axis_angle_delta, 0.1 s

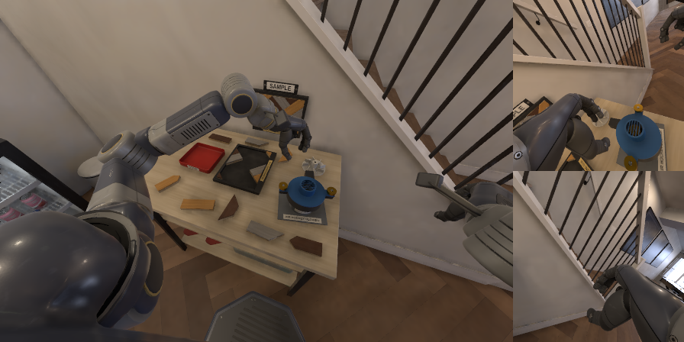R 442 -307 224, 42 -14 -90, 71 -57 42, 37, tips 15 21 124, 24 73 125, 7 73 125, -10 40 66, -22 39 59. L 508 52 228, 1 -25 -97, -79 59 -16, 37, tips 15 -21 124, 24 -73 125, 7 -73 125, -10 -40 66, -22 -39 59. Base. Head 20 47. Camera 108 27 557, 64 24 -73, 34 -94 0

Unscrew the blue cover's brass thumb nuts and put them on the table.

right position: 1.6 2.9 -1.0; rotation: 0.14 0.80 0.59 5.1; gripper: 3.8; thumb: 0.0 -0.1 0.0; index: 0.0 0.0 0.0; middle: 0.0 0.1 0.0; ring: 0.0 0.0 0.0; little: 0.0 0.0 -0.1
left position: -0.3 0.2 -0.8; rotation: 0.14 -0.29 -0.95 16.9; gripper: 3.8; thumb: 0.0 0.1 0.0; index: 0.0 0.0 0.0; middle: 0.0 0.0 0.0; ring: 0.0 0.0 0.0; little: 0.0 0.0 0.0
base: 0.0 0.0 0.0
head: -0.1 0.0
